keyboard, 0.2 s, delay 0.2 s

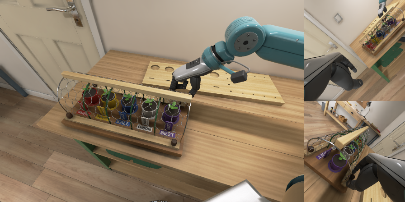R 101 326 295, 2 100 -7, -96 3 26, 14, tips 15 26 125, 15 67 125, 7 43 66. L -468 162 92, 0 100 0, -34 0 -94, 15, tips 15 -25 124, 15 -68 125, 6 -43 74. Base. Head -20 50. Camera 400, 0 77 64, 100 0 0

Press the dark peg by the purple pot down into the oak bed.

R> r2 middle 1 0 2
